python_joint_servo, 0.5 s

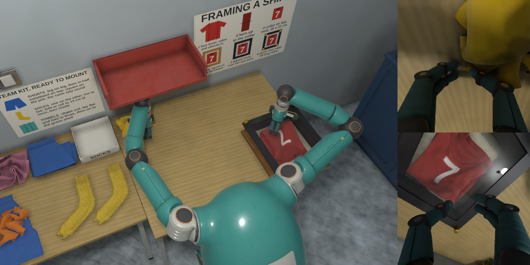R joints 109 110 -50 123 118 -101 -88, 385 -345 160, -1 1 -100, -69 72 1, 39, tips 0 -29 145, 12 27 146, -12 27 147. L joints 118 43 -70 46 -92 94 14, 694 183 18, -1 0 -100, 97 -26 -1, 19, tips 0 19 144, 12 -18 146, -12 -18 146. Torso joints 287. Base. Camera -378 395 1491, 53 -25 -81, -41 -91 1
right.servo_j([1.901, 1.924, -0.866, 2.151, 2.054, -1.771, -1.528])
right.gripper.move(0.039)
right.move_thumb(0.000, -0.029, 0.145)
right.move_index(0.012, 0.027, 0.146)
right.move_middle(-0.012, 0.027, 0.147)
left.servo_j([2.066, 0.758, -1.223, 0.809, -1.611, 1.640, 0.250])
left.gripper.move(0.019)
left.move_thumb(0.000, 0.019, 0.144)
left.move_index(0.012, -0.018, 0.146)
left.move_middle(-0.012, -0.018, 0.146)
torso.move(0.287)
base.move(0.000, 0.000, 0.000)

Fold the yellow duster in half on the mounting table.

right.move_middle(-0.012, 0.028, 0.147)
left.servo_j([2.069, 0.742, -1.226, 0.776, -1.612, 1.638, 0.232])
left.gripper.move(0.015)
left.move_thumb(0.000, 0.017, 0.146)
left.move_index(0.012, -0.018, 0.147)
left.move_middle(-0.012, -0.018, 0.147)
